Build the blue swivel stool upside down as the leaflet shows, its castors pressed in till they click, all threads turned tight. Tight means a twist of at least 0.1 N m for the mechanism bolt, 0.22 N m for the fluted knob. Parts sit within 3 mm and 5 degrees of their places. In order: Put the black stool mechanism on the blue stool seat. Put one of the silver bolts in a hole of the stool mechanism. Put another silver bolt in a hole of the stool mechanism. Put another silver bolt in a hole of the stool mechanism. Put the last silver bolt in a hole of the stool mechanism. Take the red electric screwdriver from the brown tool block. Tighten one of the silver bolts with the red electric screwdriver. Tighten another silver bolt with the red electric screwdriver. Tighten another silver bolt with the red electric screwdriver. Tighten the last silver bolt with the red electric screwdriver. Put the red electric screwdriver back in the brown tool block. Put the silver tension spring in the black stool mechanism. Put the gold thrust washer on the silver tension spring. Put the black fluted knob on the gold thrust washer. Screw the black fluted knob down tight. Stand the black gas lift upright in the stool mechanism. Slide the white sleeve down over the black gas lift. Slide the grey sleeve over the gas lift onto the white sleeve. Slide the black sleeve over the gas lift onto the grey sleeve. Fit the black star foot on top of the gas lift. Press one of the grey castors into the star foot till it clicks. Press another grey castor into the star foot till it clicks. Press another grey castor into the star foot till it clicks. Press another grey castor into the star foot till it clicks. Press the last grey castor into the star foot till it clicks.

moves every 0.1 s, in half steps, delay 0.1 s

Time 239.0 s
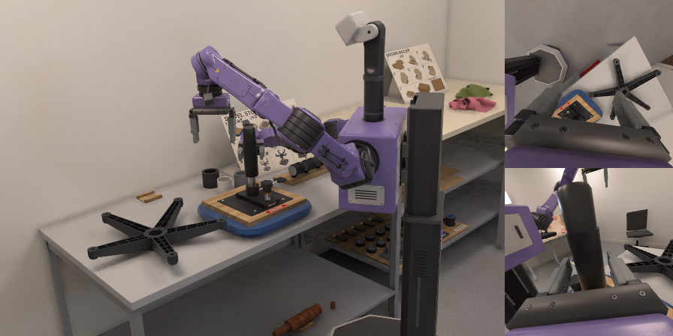C520 R490661742497499400400499503066e575661808 L468613639500600500401500517094e525592587

hold
hold
hold
hold
R498500501
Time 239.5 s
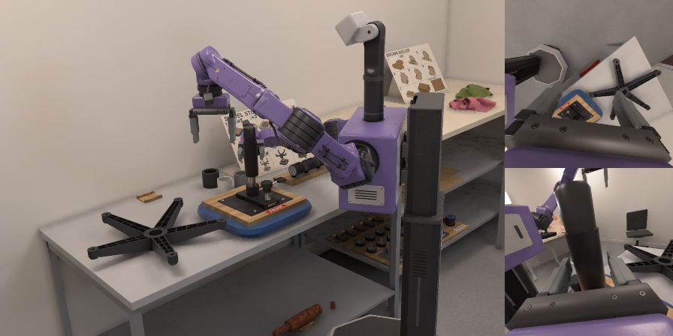C520 R490661742497499400400499503066e575661808 L468613639500600500401500517094e525592587

hold
hold
hold
hold
hold
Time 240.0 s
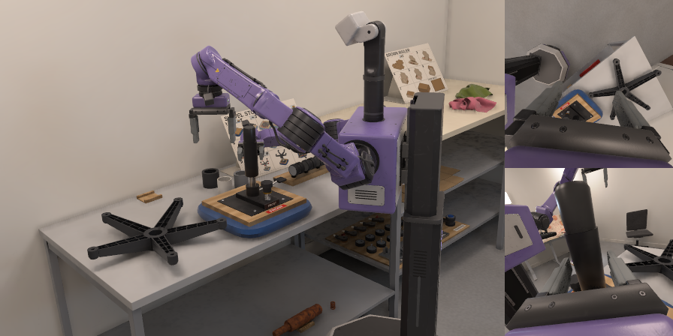C520 R490661742497499400400499503066e575661808 L468613639500600500401500517094e525592587

hold
hold
hold
R502500519
R501502540
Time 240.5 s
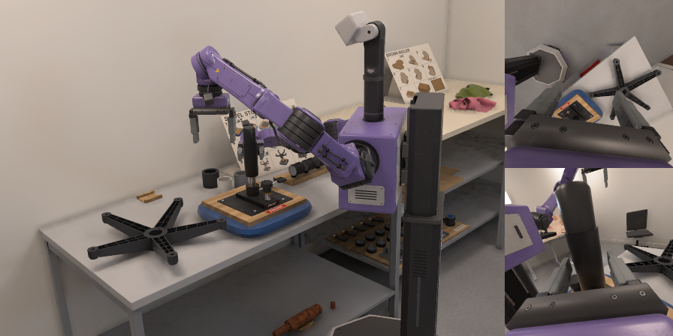C520 R490661742497499400400499503066e575661808 L468613639500600500401500517094e525592587

R499504567
R494508583504504499500
R478522596514516495500
R463538602524530489500
R450552605535542483500
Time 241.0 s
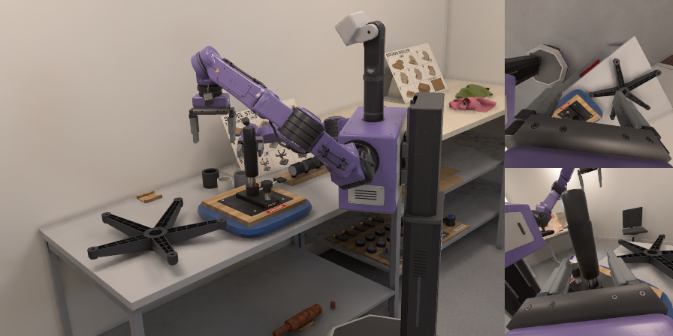C520 R488663758492503400400501508066e576659809 L468613639500600500401500517094e525592587

R444556604541548481510
R441560604541554481500
R441562604541556481500
R440566605539558482500
R441568606539558482500
